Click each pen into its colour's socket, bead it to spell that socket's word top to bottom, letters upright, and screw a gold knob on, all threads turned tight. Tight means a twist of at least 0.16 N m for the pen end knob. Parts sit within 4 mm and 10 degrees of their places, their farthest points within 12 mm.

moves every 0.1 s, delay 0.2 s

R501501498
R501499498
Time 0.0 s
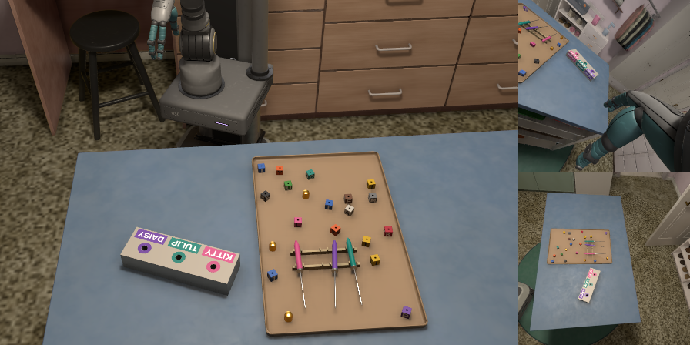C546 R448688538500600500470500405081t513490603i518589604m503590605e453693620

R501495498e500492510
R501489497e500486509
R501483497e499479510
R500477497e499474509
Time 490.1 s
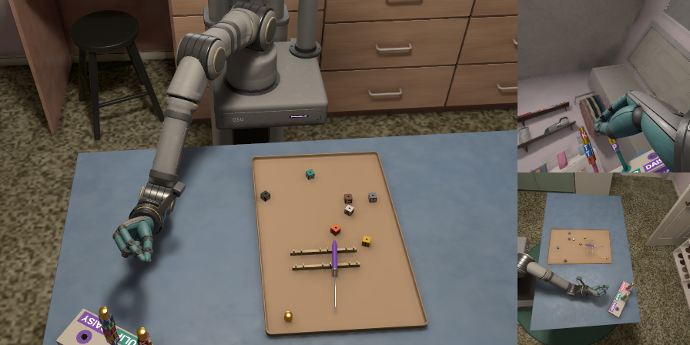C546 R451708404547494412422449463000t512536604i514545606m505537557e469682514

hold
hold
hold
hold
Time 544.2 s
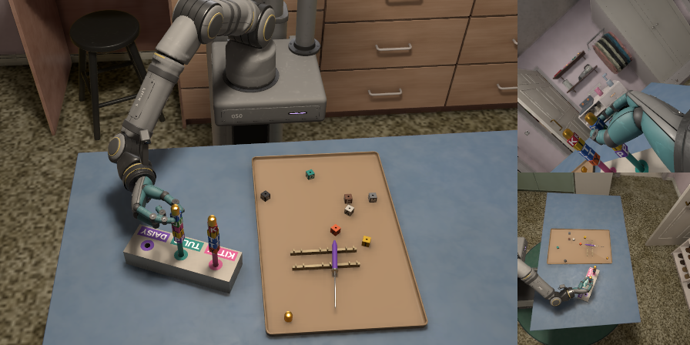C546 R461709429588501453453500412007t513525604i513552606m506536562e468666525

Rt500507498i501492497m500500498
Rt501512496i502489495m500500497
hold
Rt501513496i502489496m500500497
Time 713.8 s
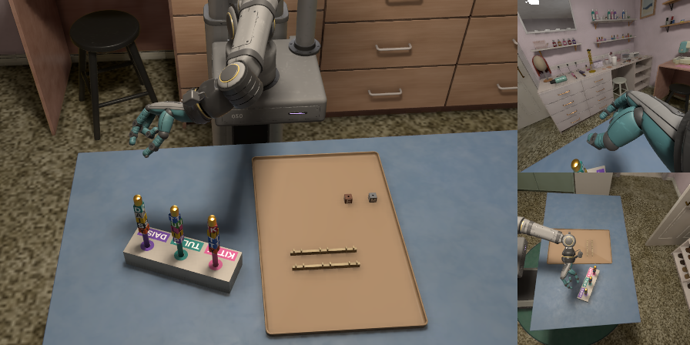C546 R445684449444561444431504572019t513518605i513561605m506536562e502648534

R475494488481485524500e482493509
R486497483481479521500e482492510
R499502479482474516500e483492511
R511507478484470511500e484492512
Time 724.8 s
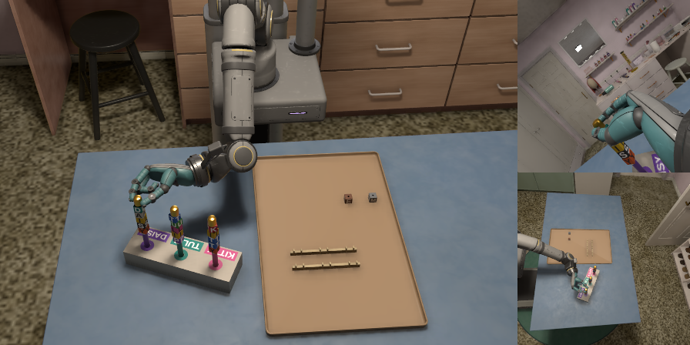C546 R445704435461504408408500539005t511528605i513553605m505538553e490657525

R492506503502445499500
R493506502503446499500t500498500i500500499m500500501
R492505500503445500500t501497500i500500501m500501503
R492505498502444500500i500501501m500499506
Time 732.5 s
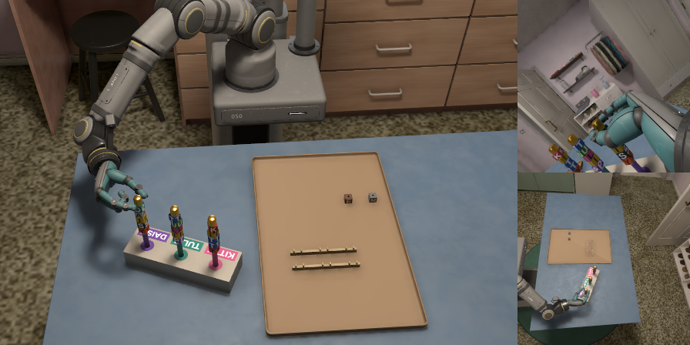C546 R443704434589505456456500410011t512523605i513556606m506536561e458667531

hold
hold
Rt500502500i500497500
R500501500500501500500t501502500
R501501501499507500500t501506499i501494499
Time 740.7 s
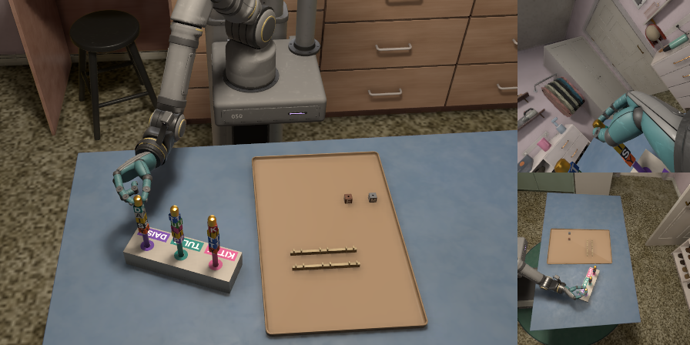C546 R444704435529504405404499471003t511529603i513552605m505537556e472650538

R509502499500557499500
R509502499500555499500
R507503499501545499500
R505502500501533499500
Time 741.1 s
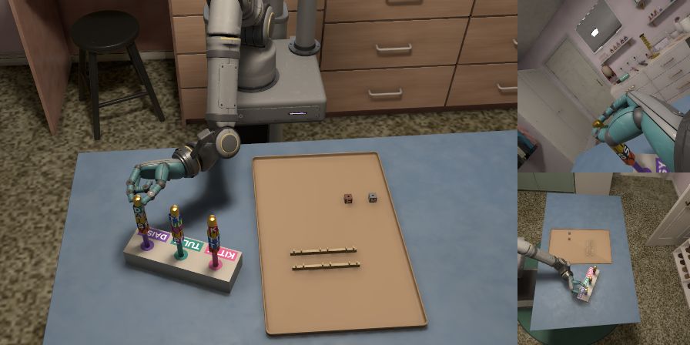C546 R445704435471504404404499529003t511529604i513552605m505537554e484652531

R502502501500515499500
R500502501500499500500t503506498i501495498m500501499
R497501502499481500500t500502499i500498499m500500499
R494500503499465500500t499500500i500501500m500499500
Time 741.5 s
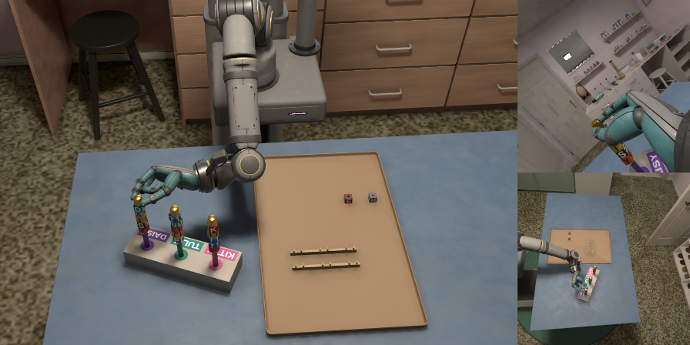C546 R445705435441506419419500559003t512529604i513551605m505537554e489662522

R493500503500453500500t500499500i500501500m500499501
R492501503501446500500t500498500i500502500m500500501
R492504503502445500500i500502500
R492505503502445499500t500499500
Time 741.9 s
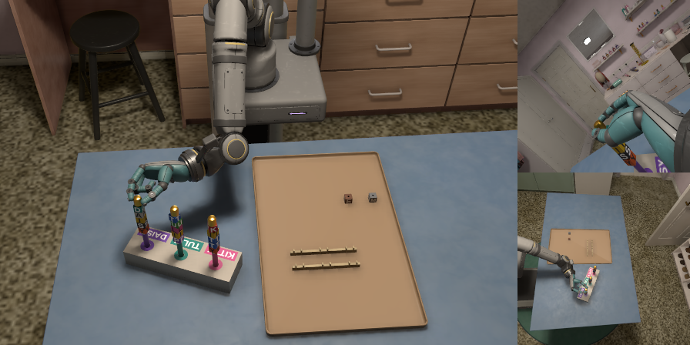C546 R444703435481503402402499519006t512527604i513554605m506537554e484652531

R492506502503446499500
R492505500502445500500t501498500m500500501
R492505498502444500500m500499504
R492505497502443500500t501498500m500500503
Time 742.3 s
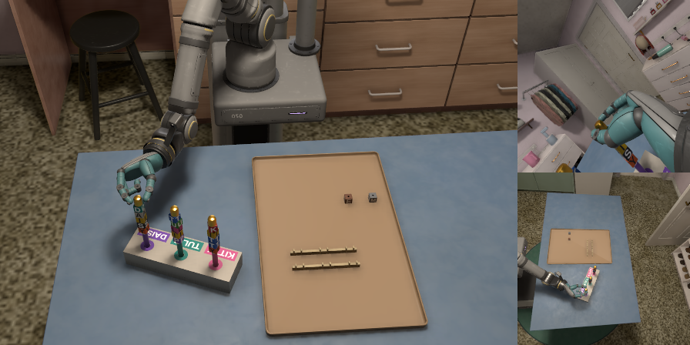C546 R444703435532503405405499468008t512526604i513555605m506537554e476649536

R492506497502445500500t501503501i500498501m500500507
R494506499503454501500i500497501
R496506500503468501500t500504500i500495500
R499504501502488501500t500504499i500494499
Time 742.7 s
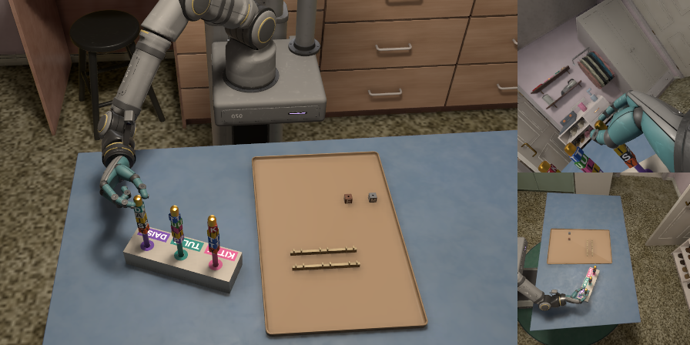C546 R444704434583504445445499417007t513526605i513554606m506536561e458663534

R501502502500508500500t500501500i500497500
R503500504499529500500t500501500
R506500505499544500500i501497499
R508501506500551500500
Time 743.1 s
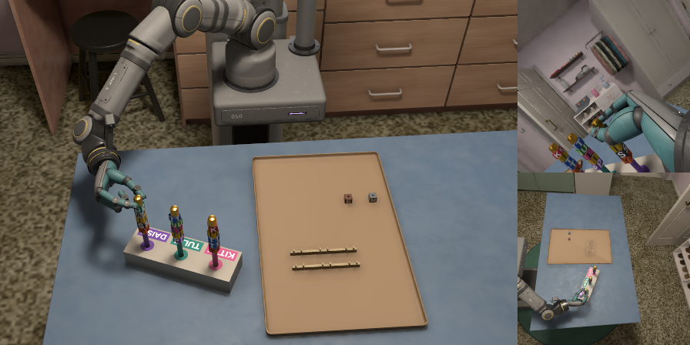C546 R443704435587505450450500413005t513527605i513552606m506537562e456667532

R509503506501553500500i501497499
R509504505502553499500
R509504504502553499500t501503500i500496499
R509504503501554499500t501503499
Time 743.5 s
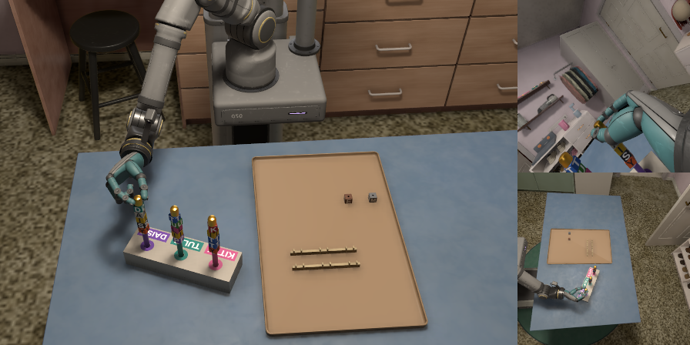C546 R444703435549503413413498451005t512527605i513552606m506537562e466653538

R509503502501556499500
R509504501501558499500i500495498
R509504500501557499500t501503499
R509505500502551499500
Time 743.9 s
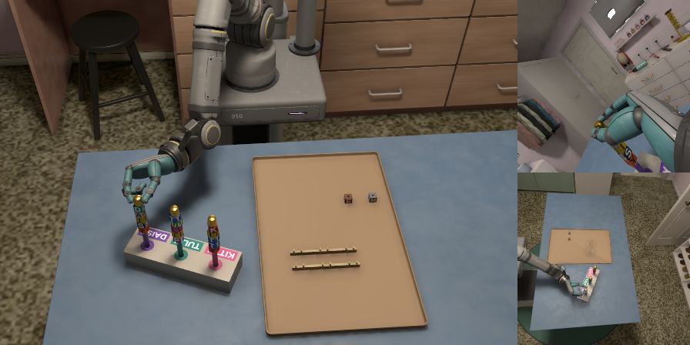C546 R444704435494503400400499506005t513527605i513552606m506537562e479650535

R507505500501539499500i500497499
R505504501501524499500t500506499i501495499m500500499
R502503501500507499500t500510497i502491497m500500497
R499501501500490500500t500505499i501495499m500500499
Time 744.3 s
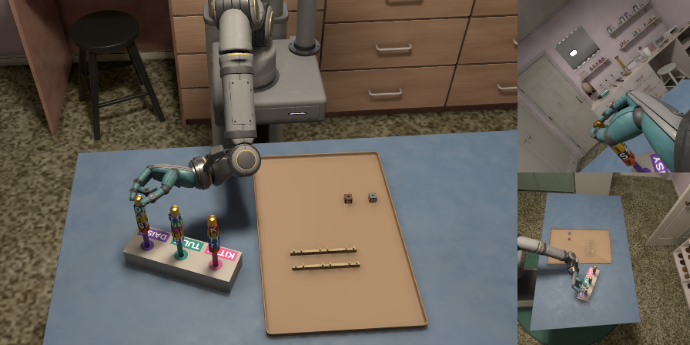C546 R445704435443505418418499557005t514527605i513551605m506537562e488661522

R496501502500472500500t500499500i499500500m500500501
R494500503500459500500t500498500i499501500
R492501503500449500500t500497500i500502500
R492502503501445499500t500497500i500502500
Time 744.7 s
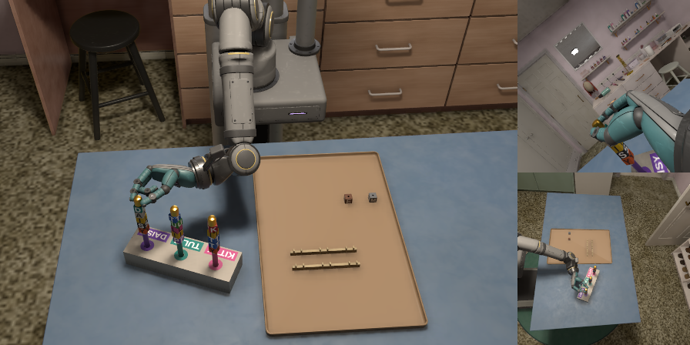C546 R445704435455504411411499545005t514527605i513552606m506537562e487659524

R492505503502445499500t500497500i500503500
R493505502503446499500
R492505501502446500500
R492505499502445500500
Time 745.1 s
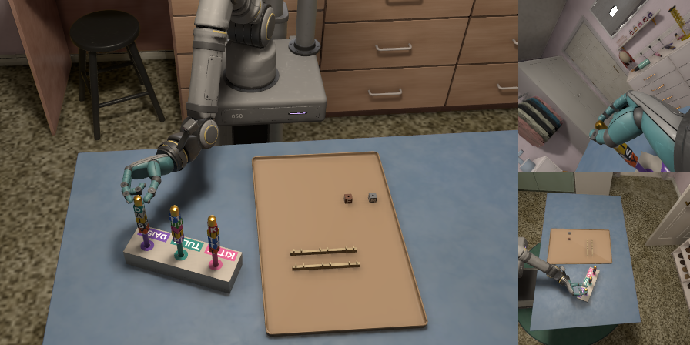C546 R444703435511503401401499489010t513523605i513555606m506537562e480650534

R491505498502443500500t499500500
R491504497502443500500
R492505498502449501500
R494506499502459501500
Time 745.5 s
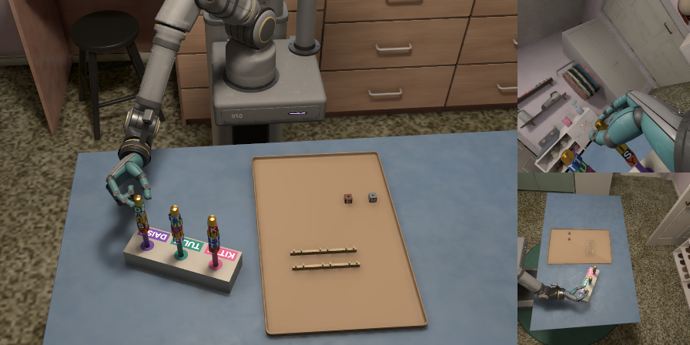C546 R444703434570503429429499430011t513523605i513556606m506537562e462657536

R497506500502473501500
hold
hold
R501501500500498500500
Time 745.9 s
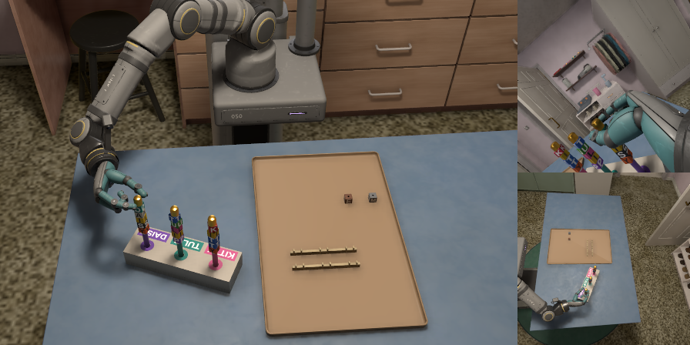C546 R443705435591505458458500409011t513523605i513556606m506537562e455668532

hold
R500501500
Rt500505500i500495500
Rt500504499i500496499
R500501500500503500500t501507498i501493498m500500498
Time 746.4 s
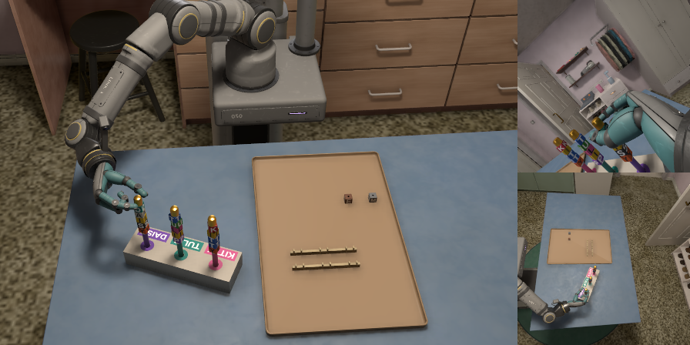C546 R443705435592505461461500408011t513523605i513556606m506537562e454670531

R501501501500509500500t501509497i502490496m500500497
R502500502499518500500i502490497
R504499504499532500500t500507498m500500497
R506499505499544500500
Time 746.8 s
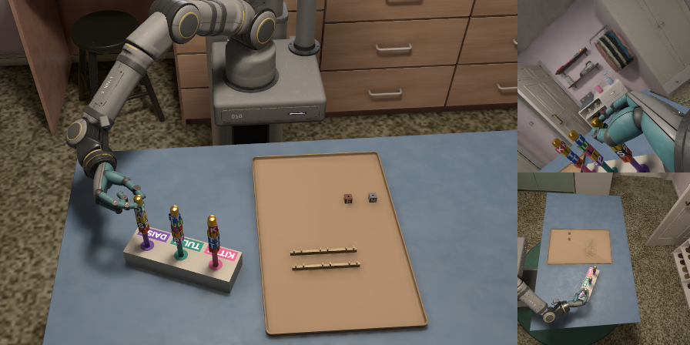C546 R443705435591505458458500409004t513528603i513552605m506537560e455669532

R508500506500551500500t502508498m500500497e541450519
R509501506501553500500e547460511
R509502505502553500500
R509502504501553500500m500500498
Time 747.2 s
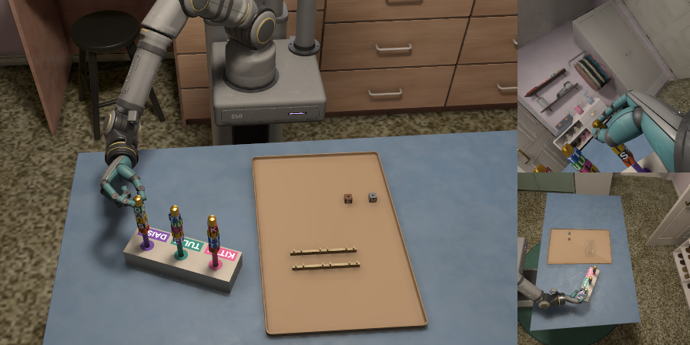C546 R444704434567503425425499433003t511528603i513551605m506537557e462656537

R509501503501554500500
R509501501500556500500
R509501500500557499500m500500498
R509501499500557499500
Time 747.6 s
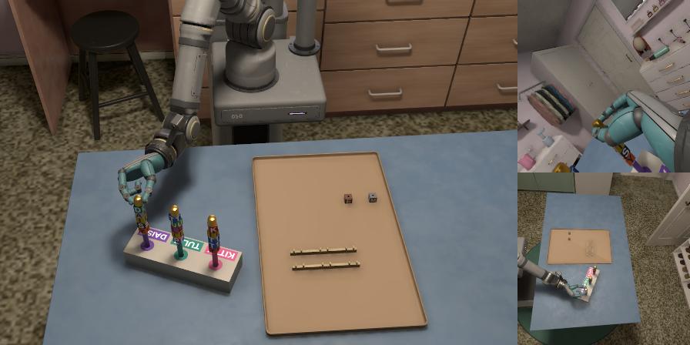C546 R444704435516504401401499484003t512529603i513552605m506537555e477649536

R508502499501551499500
R507502499501539499500
R504502500500524499500
R501501501500507499500t504509497i501491497m500501500
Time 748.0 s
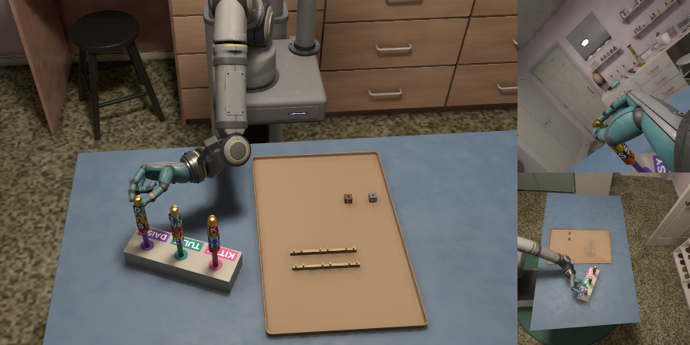C546 R445704435458504409409499542003t512529604i513551605m506537553e486656526

R498501502499490500500t501505499i500495499
R496500502500473501500t499500500i500499500m500499500
R493500503499459501500t499499500i500501500m500499500
R492500503500449500500t500499500i500502500
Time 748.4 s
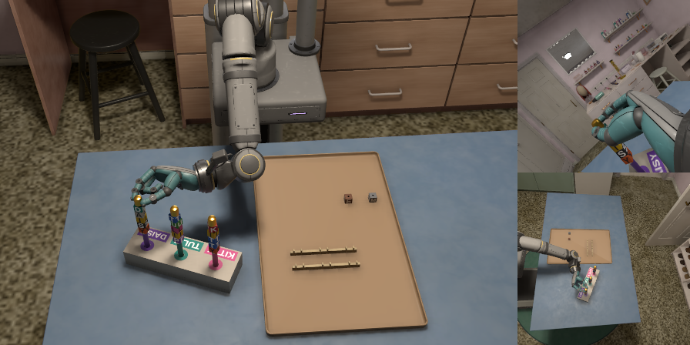C546 R445705435444505417417500556003t513529604i513552605m506538553e488661522

R492502503501445499500t500498500e472471538
R492505503503445499500
R493506502503446499500t501499500
R493506501502446500500t501499500m500500502
